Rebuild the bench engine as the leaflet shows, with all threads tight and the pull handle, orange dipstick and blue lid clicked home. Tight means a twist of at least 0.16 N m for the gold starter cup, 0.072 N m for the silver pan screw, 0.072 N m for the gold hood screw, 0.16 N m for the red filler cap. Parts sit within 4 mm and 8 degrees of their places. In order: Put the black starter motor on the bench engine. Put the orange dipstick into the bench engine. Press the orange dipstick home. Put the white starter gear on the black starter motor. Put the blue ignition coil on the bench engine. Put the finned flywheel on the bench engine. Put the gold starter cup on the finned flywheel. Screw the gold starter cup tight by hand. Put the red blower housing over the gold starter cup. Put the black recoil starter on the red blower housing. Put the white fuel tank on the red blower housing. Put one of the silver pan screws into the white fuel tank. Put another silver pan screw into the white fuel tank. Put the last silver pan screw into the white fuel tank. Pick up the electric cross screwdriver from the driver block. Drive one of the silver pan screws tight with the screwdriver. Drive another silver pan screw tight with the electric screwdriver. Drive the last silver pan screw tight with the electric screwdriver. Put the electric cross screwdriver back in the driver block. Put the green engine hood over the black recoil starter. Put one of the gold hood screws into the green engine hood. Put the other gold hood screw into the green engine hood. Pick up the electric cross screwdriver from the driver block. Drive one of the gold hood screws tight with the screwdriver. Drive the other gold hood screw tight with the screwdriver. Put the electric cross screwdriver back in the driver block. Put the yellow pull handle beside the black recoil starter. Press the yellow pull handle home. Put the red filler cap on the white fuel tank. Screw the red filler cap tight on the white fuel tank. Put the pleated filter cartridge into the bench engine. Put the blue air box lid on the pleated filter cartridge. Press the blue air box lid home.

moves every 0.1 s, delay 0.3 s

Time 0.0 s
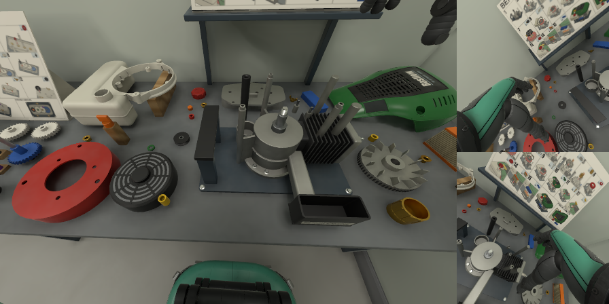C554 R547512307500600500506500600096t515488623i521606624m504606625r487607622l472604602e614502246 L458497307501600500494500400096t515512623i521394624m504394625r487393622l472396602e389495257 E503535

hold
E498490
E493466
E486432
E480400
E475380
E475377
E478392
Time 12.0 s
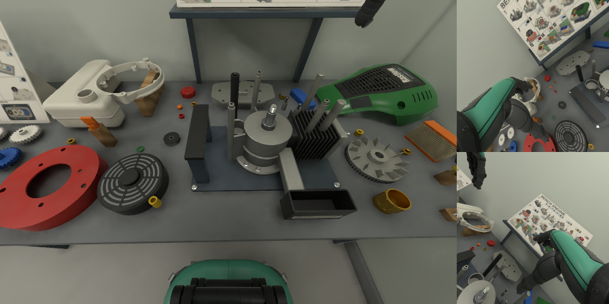C555 R528502311479586546464449578096t515488623i521606624m504606625r487607622l472604602e615490221 L454497305501600500499500400096t515512623i521394624m504394625r487393622l472396602e387495251 E500535

hold
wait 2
Lr500502500
Li501500500m501500500r500520501l501508504
Li502500500r501552487l503537506
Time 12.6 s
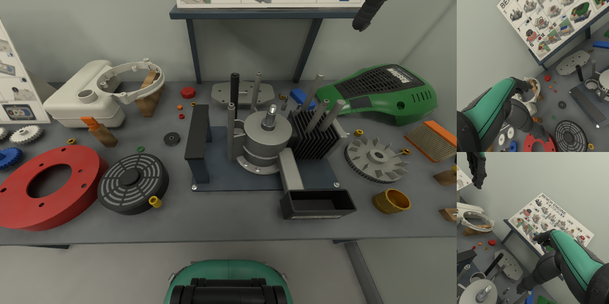C555 R528503311479587546463450578096t515488623i521606624m504606625r487607622l472604602e615490221 L454497305501600500499500400096t515512623i521394624m504394625r487393622l472396602e387495251 E500535

Lm502500500r502563458l507561486
Li502500500r502543447l506555457
Lr502515460l505527453
Lr501502486
Lr500500498l500499491
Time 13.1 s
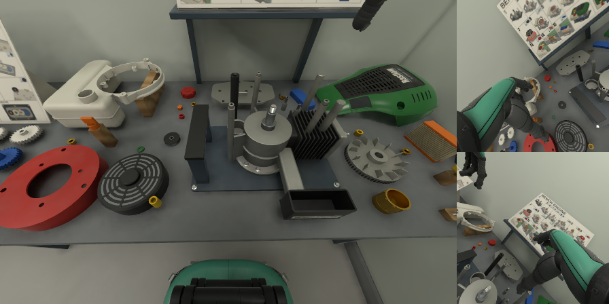C555 R528503311479587546463450578096t515488623i521606624m504606625r487607622l472604602e615490221 L454497305501600500499500400096t515512623i523395624m505394625r488445608l474434608e387495251 E500535

Lr500500498
R499500499e504507508 Lr500499496l500500499
Re507514516 Ll500500499
Re508517519
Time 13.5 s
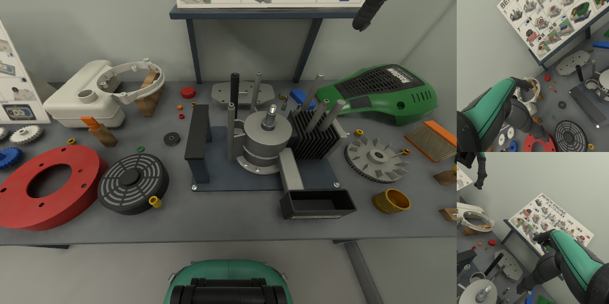C555 R528503311479587546463450578096t515488623i521606624m504606625r487607622l472604602e615490221 L454497305501600500499500400096t515512623i524395624m506394625r490461570l479461561e387495251 E500535

Re506516518
Re505515517
Re504514516
Re503513514
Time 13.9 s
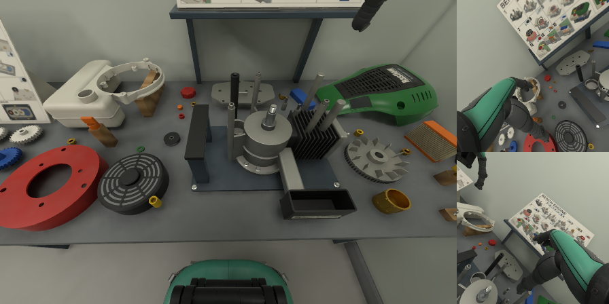C555 R528503311479587546463450578096t515488623i521606624m504606625r487607622l472604602e617494226 L454497305501600500499500400096t515512623i524395624m506394625r490460566l479461560e387495251 E500535

Re502512513
Re502512513
R499499500e501511513
Re501511512
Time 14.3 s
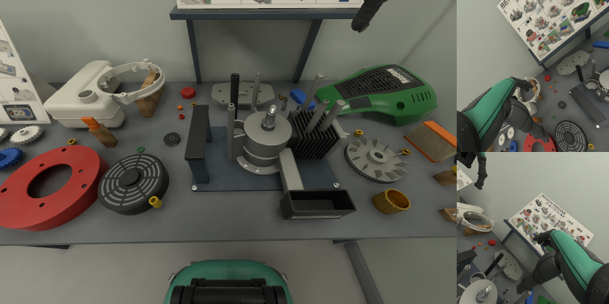C555 R528503311479586546464450578096t515488623i521606624m504606625r487607622l472604602e619500233 L454497305501600500499500400096t515512623i524395624m506394625r490460566l479461560e387495251 E500535

Re501512512
Re500511512
hold
hold
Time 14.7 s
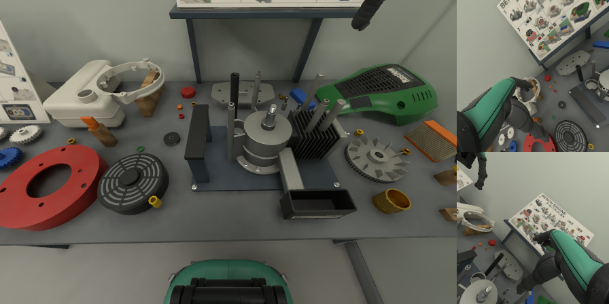C555 R528503311479587546464450579096t515488623i521606624m504606625r487607622l472604602e620505238 L454497305501600500499500400096t515512623i524395624m506394625r490460566l479461560e387495251 E500535

hold
B500499504
B501494516
B503487534
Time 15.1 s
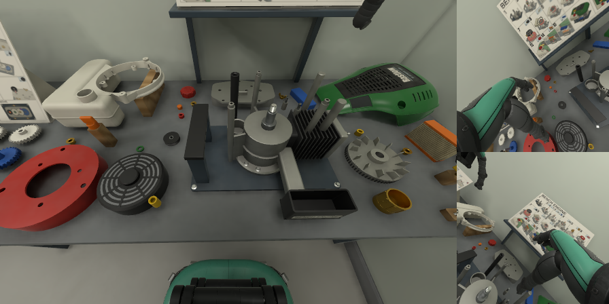C555 R528503311479587546464450579096t515488623i521606624m504606625r487607622l472604602e620508241 L454497304501600500499500400096t515512623i524395624m506394625r490460566l479461560e387495251 E500535

B504481551
B505477561
B505476562
B504479556
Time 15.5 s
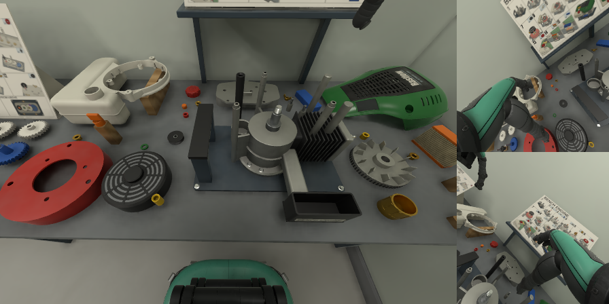C555 R528503311479587546464450578096t515488623i521606624m504606625r487607622l472604602e620508241 L454497304501600500499500400096t515512623i524395624m506394625r490460566l479461560e388495251 E500535

B503484544
B502491527
hold
hold
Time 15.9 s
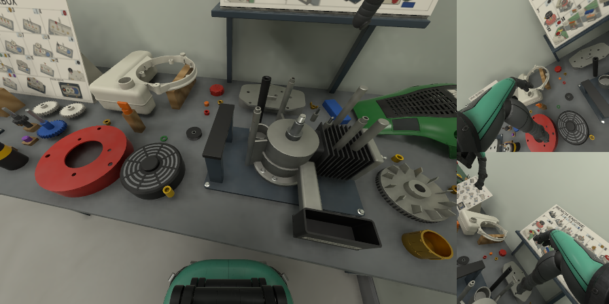C555 R528503311479587546464450579096t515488623i521606624m504606625r487607622l472604602e619507241 L454497304500600500499500400096t515512623i524395624m506394625r490460566l479461560e387495251 E500535

hold
hold
hold
hold
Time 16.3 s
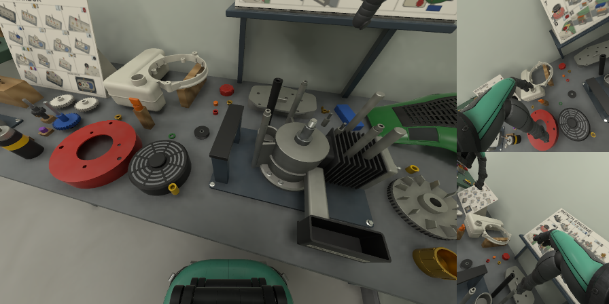C555 R528503311479587546464450579096t515488623i521606624m504606625r487607622l472604602e620507241 L454497304501600500499500400096t515512623i524395624m506394625r490460566l479461560e387495251 E500535

hold
L489502502500504500500t500498501i500505501m500502500
L476505505500509500500t500493501i500511501m500508500
L462509509500514500500t500489501i500514501m500512500
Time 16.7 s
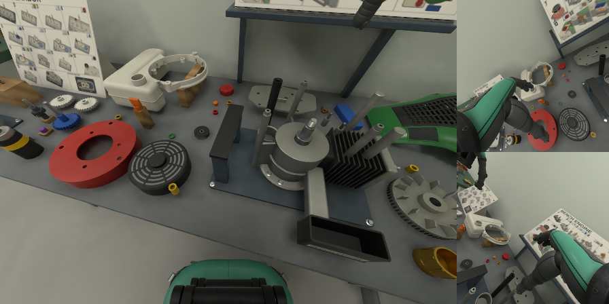C555 R528503311479587546464450579096t515488623i521606624m504606625r487607622l472604602e620508241 L454497304501600500499500400096t515512623i524395624m506394625r490460566l479461560e387495251 E500535

L452512511500517500500t500488501i500511500m500512500
L448514512500519500500t500489500i500504500m500510500
L447516511500519500500t500495500i500503500m500505500
L448517511500519500500t500495500i500503500
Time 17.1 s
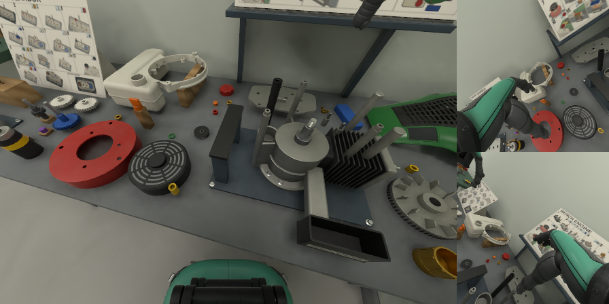C555 R528503311479587546464450579096t515488623i521606624m504606625r487607622l472604602e620508241 L445499307500600500487500401087t515506624i524405626m506401625r490460566l479461560e382501248 E500535

L449518511500520501500t500483500i499510500m500509499r500500498l500500498
L450520511500520501500t500495500i500501500m500502500r500500499l500500499
L450522510500520501500t500503500i500497500r500500501l501500500
L450524508500519500500r500500501l500500501e498506492
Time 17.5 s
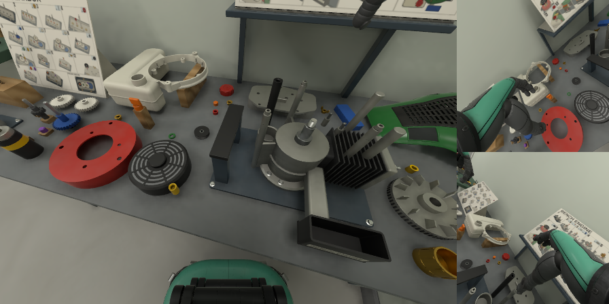C555 R528503311479587546464450579096t515488623i521606624m504606625r487607622l472604602e620508241 L423505312501600500460500408070t515496624i524411626m506410625r490460566l479461560e375513240 E500535

L451526507500519500500m500498500
L452527505500520501500
L453530504500520501500
L455531503500520500500
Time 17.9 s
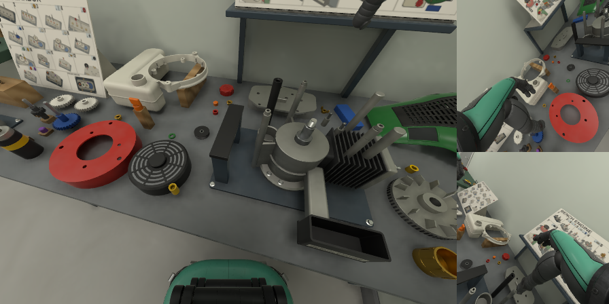C555 R528503311479587546464450579096t515488623i521606624m504606625r487607622l472604602e620508241 L405513316501600500438500421064t515491625i524413626m506413625r490460566l479461559e373518236 E500535

L456533500500520500500
L458535497500520501500
L460536494500519501500
L465534491500516501500
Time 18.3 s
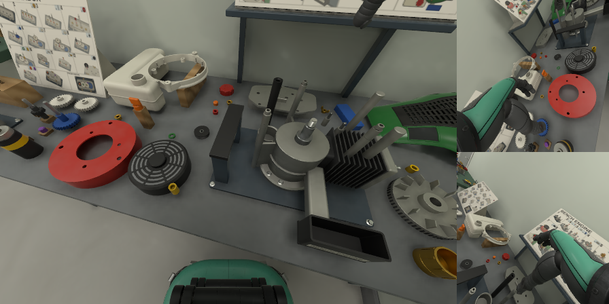C555 R528503311479587546464450579096t515488623i521606624m504606625r487607622l472604602e620507241 L382527319501600500417501445069t515495625i524411626m506411625r490460566l478461560e373520238 E500535

L470531489500511501500
L479523490500506501500
L487514493
L494506497
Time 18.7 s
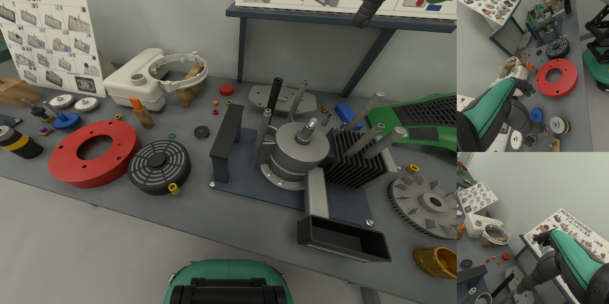C555 R528503311479587546464450579096t515488623i521606624m504606625r487607622l472604602e620507241 L365542317501600500405501469069t515495625i524411626m506411625r490460566l478461560e374521243 E500535

hold
hold
hold
hold
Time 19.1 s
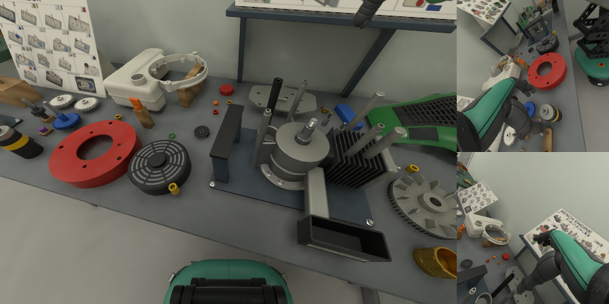C555 R528503311479587546464450579096t515488623i521606624m504606625r487607622l472604602e620507241 L359549314500600500404500474069t515495625i524411626m506411625r490460566l478461560e374523243 E500535

hold
L500507501500501500500
L500515502
L500521502
L500523501
L500524500
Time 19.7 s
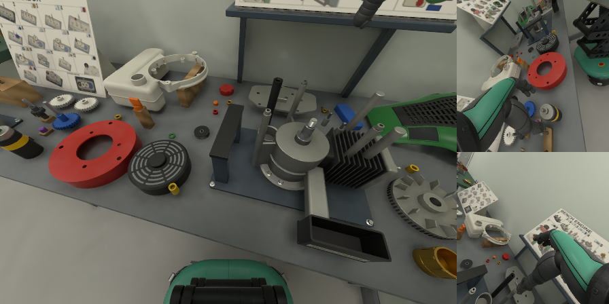C555 R528503311479587546464450579096t515488623i521606624m504606625r487607622l472604602e620507241 L358550314500600500403500474069t515495625i524411626m506411625r490460566l478461560e374523243 E500535

L500523500
L500523500
L500522500t500498500i500502500m500503500
L500517499t500496500i500504500m500505500
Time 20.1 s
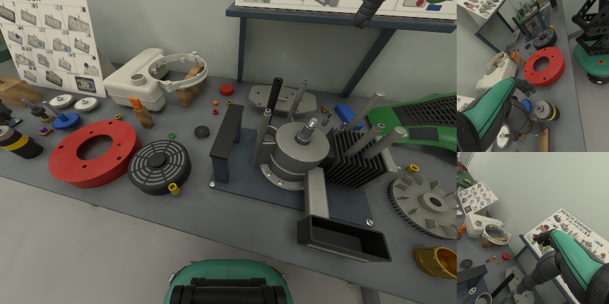C555 R528503311479587546464450579096t515488623i521606624m504606625r487607622l472604602e620507241 L358560315500600500403500474069t515495625i524411626m506411625r490460566l478461560e373526242 E500535

L500512499i500504500
Lt500496500i500504500m500505500
Lt500496500i500504500m500505500
L500500500i500504500m500505500
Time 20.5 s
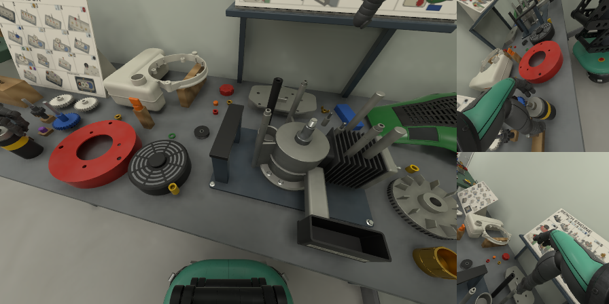C555 R528503311479587546464450579096t515488623i521606624m504606625r487607622l472604602e620507241 L358569315500600500403500474065t515493625i524413626m506414625r490460566l478461560e373528240 E500535

Lt500496500i500505500m500505500
Lt500496500i500505500m500505500
Lt500496500i500505500m500505500
Lt500496500i500505500m500505500
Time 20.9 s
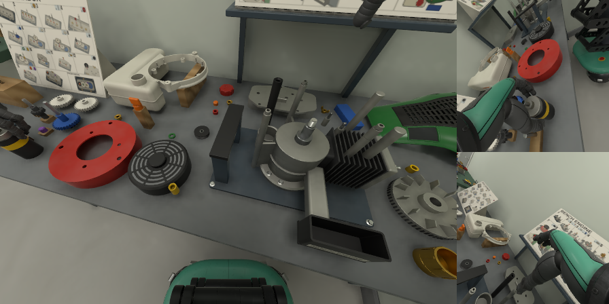C555 R528503311479587546464450579096t515488623i521606624m504606625r487607622l472604602e620507241 L358571315500600500403500474055t515489625i524418626m506420625r490460566l478461560e373528240 E500535

Lt500496500i500505500m500505500
Lt499500500i500506500m501500500
Lt500493499i500504499m500503499
Lt501477495i499510497m500511496r500500498l501500498
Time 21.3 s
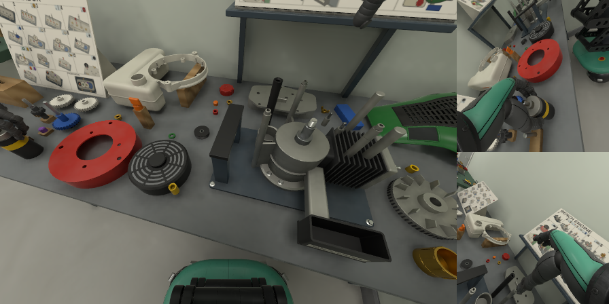C555 R528503311479587546464450579096t515488623i521606624m504606625r487607622l472604602e620507241 L358571315500600500403500474045t515485625i524424626m506425625r490460566l478461560e373528240 E500535

Lt503462488i498517495m499519493r500500497
Lt504458485i498521494m499521492l501499497
Re500504504 Lt504458485i498522494m499522492r500500497
Re499508509 Lr500500497l501500497
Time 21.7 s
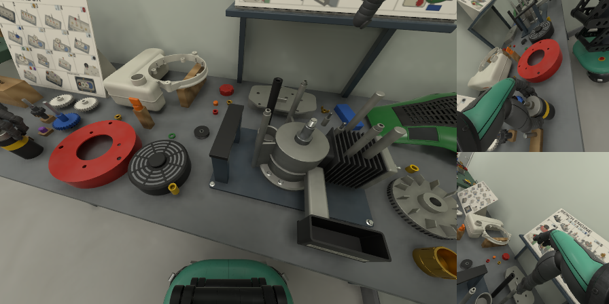C555 R528503311479587546464450579096t515488623i521606624m504606625r487607622l472604602e620507241 L358571315500600500403500474043t515484625i524426626m506426625r490460566l478461560e373528240 E500535

Re499511512 Li497522494r500500497l500500498e500496500
Re498510512 Lr500500497l500500498
Re498512513 Lr500500497l500500498
Re498513513
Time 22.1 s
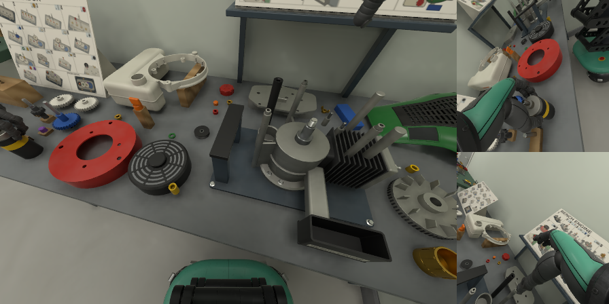C555 R528502311479586546464450578096t515488623i521606624m504606625r487607622l472604602e620509243 L358571315500600500403500474040t515481624i524427625m506427625r490460563l479460556e373528240 E500535

Re497513514 Lr500499498l500499498
R500499500e496512515
Re495513515 Le500501501
Re495512513 Lr499499499l500499499
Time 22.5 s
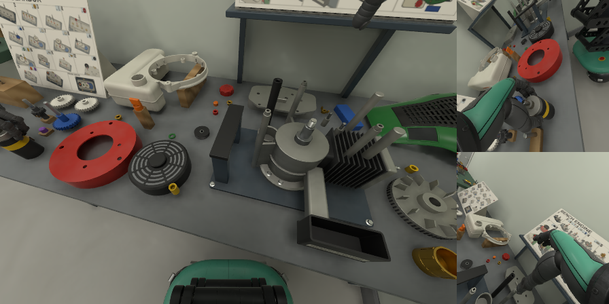C555 R528503311479587546464450579096t515488623i521606624m504606625r487607622l472604602e619514248 L358571315500600500403500474040t515482624i524426625m506427625r491460559l479460553e373528240 E500535

hold
hold
Lr500499499
hold
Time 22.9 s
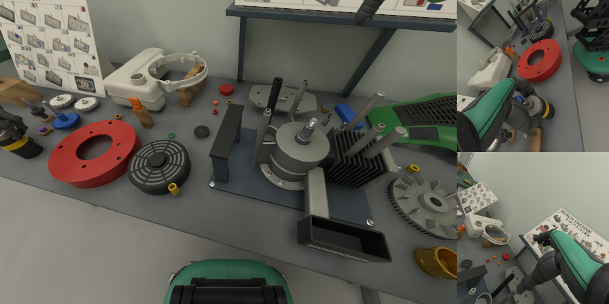C555 R528502311479587546464450579096t515488623i521606624m504606625r487607622l472604602e617519254 L358571315500600500403500474040t515482624i524426625m506427625r490459558l479459552e373528240 E500535

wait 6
R500497499 L500488500
R500495499 L501477500
R500494499 L510466503
R501495499e501493497 L520462505
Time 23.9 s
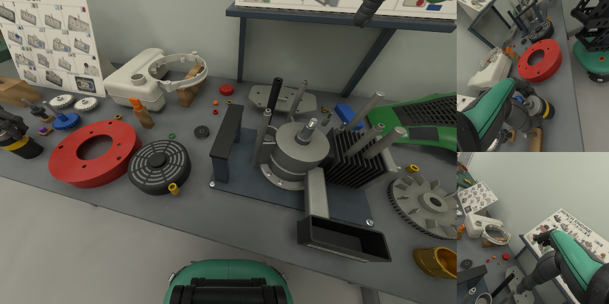C555 R528503311479587546464450579096t515488623i521606624m504606625r487607622l472604602e617520254 L358571315500600500403500474040t516481624i524426625m506427625r490458556l478459551e373528240 E500535

R501495500e501492496 L533464508
R502495500e501494497 L543471511
R501495499e500495499 L549476512
R501495499e500496499 L550478511
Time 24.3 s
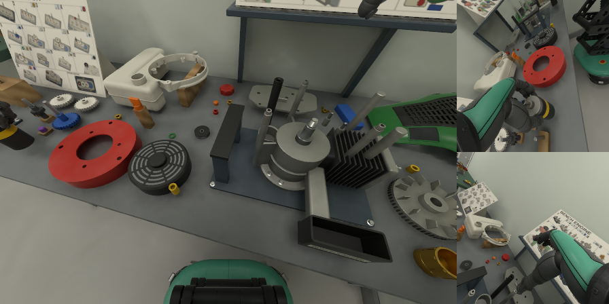C555 R528501311479587545464450579096t515488623i521606624m504606625r487607622l472604602e617518254 L361561316500600500403500474040t516482624i524427625m506427625r490458556l478459551e373526241 E500535

R500494499e500494498 L551478510e501496501
R500493499e500493497 L551478509e502494505
R501491499e500494498 L551479508
R500489500e498491499 L552479507501500499500
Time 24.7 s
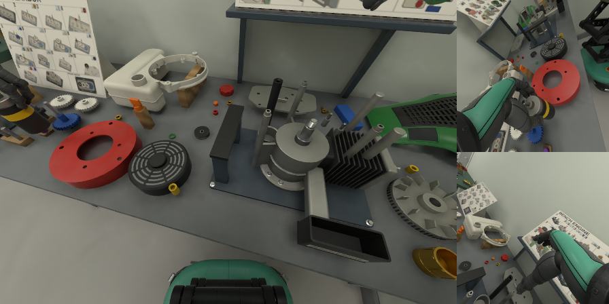C555 R528499311479587545464450579096t515488623i521606624m504606625r487607622l472604602e617516253 L381550321500600499403500474040t516482624i524427625m506427625r490458556l478459551e373524241 E500535

R500489499 L552481506
R500488498 L552481505
R501489499e498492499 L553483504
R501489500e499492498 L553484503
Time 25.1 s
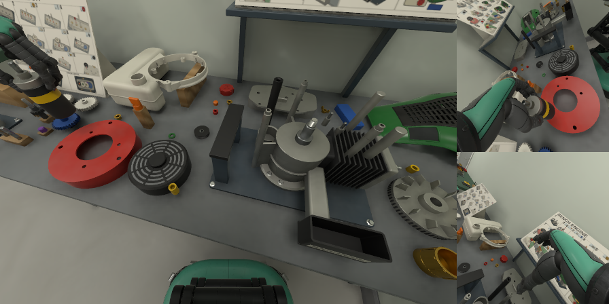C555 R528495311479587545464450579096t515488623i521606624m504606625r487607622l472604602e616512252 L403541324500600499403500474040t516482624i524427625m506427625r490458556l478459551e375521244 E500535

R501488500 L553484502
R500489499 L553485501
R500489499 L554487500e512490519
R500490499 L554488499e515488518
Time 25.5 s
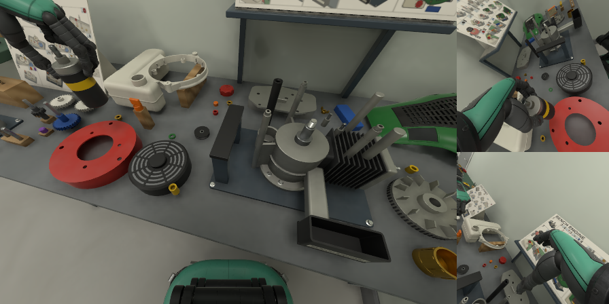C555 R528491311479587546464450579096t515488623i521606624m504606625r487607622l472604602e615510252 L426535326500600499403500474040t516482624i524427625m506427625r490458556l478459551e378518250 E500535

R500490499e499496500 L554488498501499500500e515486518
R501491499e497498503 L554490498501498500500e517487518
R501491500 L554491497501495499500e519487519
R500490500 L554491497501492499500e519485516
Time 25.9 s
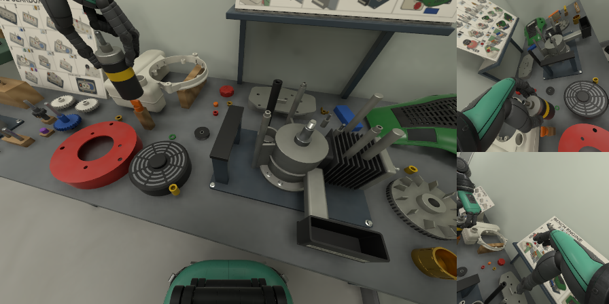C555 R528487311479587545464450579096t515488623i521606624m504606625r487607622l472604602e614508253 L448531326500600499403500474040t516482624i524427625m506427625r490458556l478459551e383515258 E500536

R500490498 L554492495501488499500e520483514
R500491498 L554494494501484500500e522481513
R500491499 L554496494500482500500e525478512
R500491499 L554497493501482499500e530477513
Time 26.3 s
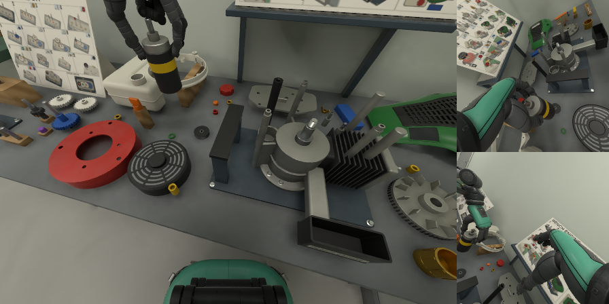C555 R528482311479587545464450579096t515488623i521606624m504606625r487607622l472604602e613505254 L471527325500600500405500468040t516482624i524427625m506427625r490458556l478459551e391508265 E500536

R500493499 L554499493501482499500e532477511
R500495499 L554501492501482499500e538476511
R500496499 L553506493501482500500e542476509
R500496499 L551510494501483500500e544478507
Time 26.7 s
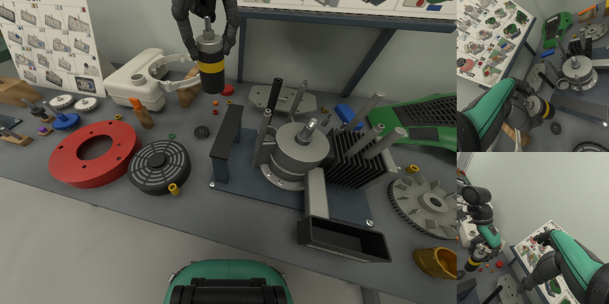C555 R528479311479587545464450579096t515488623i521606624m504606625r487607622l472604602e611503255 L494526322500600500416499446040t516482624i524427625m506427625r490458556l478459551e402499271 E500535

R500497499 L541522496500484499500e538487507
R500497499 L529532500501486499500e530494507
R499497500 L514540501e516503507
R499497500 L504539500500497499500e506508507
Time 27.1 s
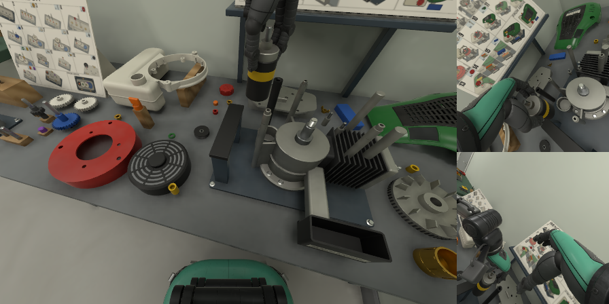C555 R528477311479587545464450579096t515488623i521606624m504606625r487607622l472604602e611502256 L514528319499600500430499429040t516482624i524427625m506427625r490458556l478459551e419489275 E500535

R499497500 L499531500t502458484r500499499e499508505
R499496499 L499517500
L499506499
hold
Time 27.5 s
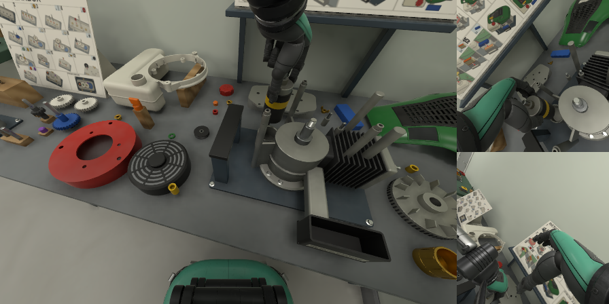C555 R528476311479587545464450579096t515488623i521606624m504606625r487607622l472604602e610502256 L525546319500600500442500418040t516482624i524427625m506427625r490458556l478459551e427490279 E500535

R500499499
hold
hold
hold
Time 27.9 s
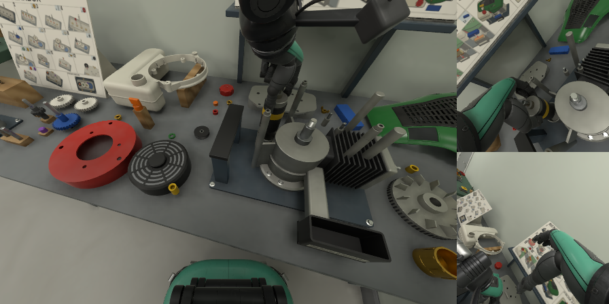C555 R528475311479587545464450579096t515488623i521606624m504606625r487607622l472604602e610502256 L525551319501600500442500418040t515482624i524427625m506427625r490457556l478459551e427491279 E500535

hold
hold
hold
R499499498
L500497499
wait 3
L500499499
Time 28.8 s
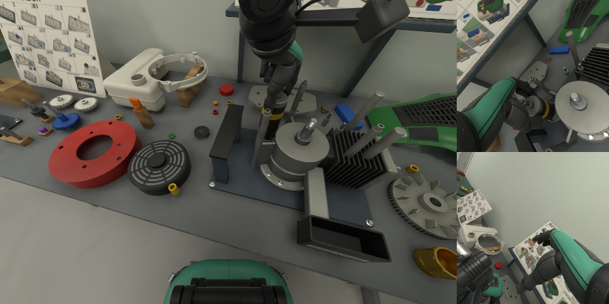C555 R528475311479587545464450579096t515488623i521606624m504606625r487607622l472604602e610501256 L525551319501600500443500418040t515482624i524427625m506427625r490457556l478459551e427491279 E500535

L501501498500500501500t504458484m500521492
L502503498
L502503498
L501503498499500500500
L501503498
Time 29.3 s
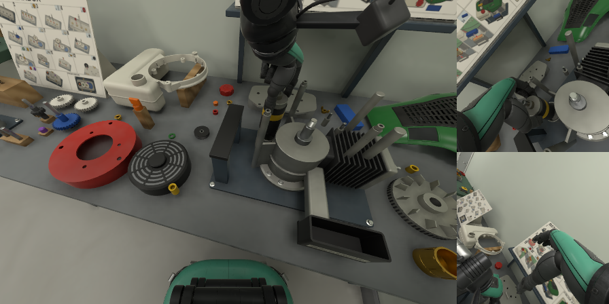C555 R528475311479587545464450579096t515488623i521606624m504606625r487607622l472604602e610501256 L525551319500600500442499418040t515482624i524427625m506427625r490457556l478459551e428491279 E500535

L502503498
L502503498
L501503499
L500503499
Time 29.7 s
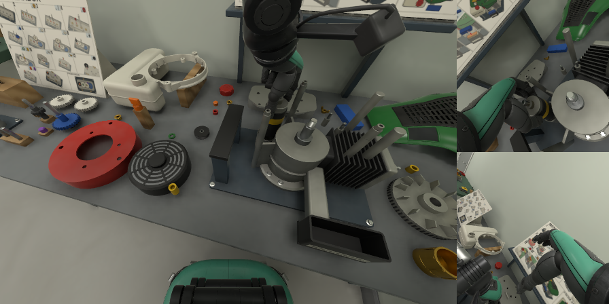C555 R528475311479587545464450579096t515488623i521606624m504606625r487607622l472604602e610501256 L526554318499600499442498418040t515482624i524427625m506427625r490457556l478459551e429492280 E500535

L499503499
L499504499
L500503500
L500503499t505458484
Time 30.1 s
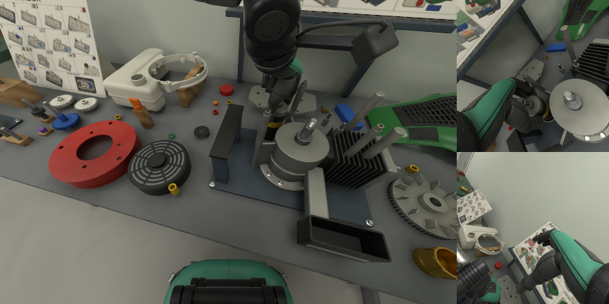C555 R528475311479587545464450579096t515488623i521606624m504606625r487607622l472604602e610501256 L526556318500600499442499418040t515482624i524427625m506427625r490457556l478459551e429493281 E500535

L500503499
L500503499
L500503500
L500503500
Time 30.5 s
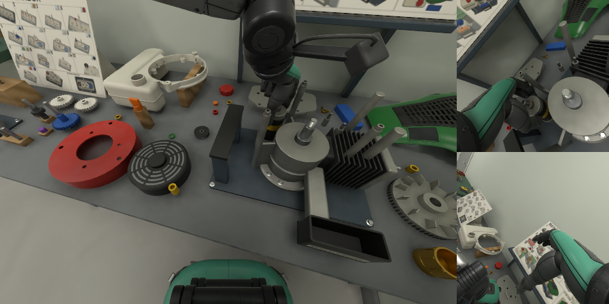C555 R528475311479587545464450579096t515488623i521606624m504606625r487607622l472604602e610501256 L526559318499600499443498418040t515482624i524427625m506427625r490457556l478459551e429493281 E500535

L500503499
L500503499
R500499499 L500503499e502499500
L500503499e502499500
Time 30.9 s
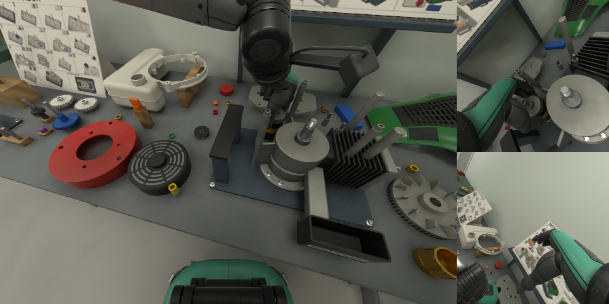C555 R528475311479587545464450579096t515488623i521606624m504606625r487607622l472604602e610501256 L526561318500600499443499418040t516482624i524427625m506427625r490457556l478459551e429494282 E500535

L500503499e501500500
L500503499e501502501
Le501500500
hold
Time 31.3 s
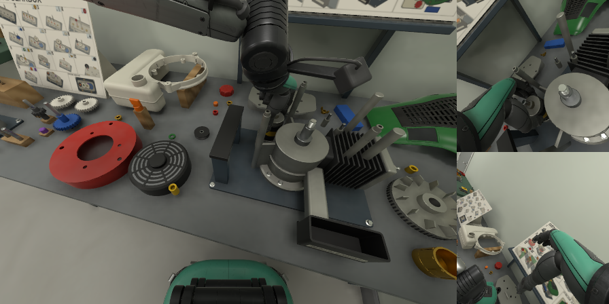C555 R528475311479587546464450579096t515488623i521606624m504606625r487607622l472604602e610502256 L526563318499600499443499418040t516482624i524427625m506427625r490457556l478459551e430495282 E500535

hold
L500500499t503470491i498516496m500515495
L500500499499501500500t501491499i499505499m500505499
Lt500501500i500499500m500499500
L500500499500500501500t500501500i500499500m500499500
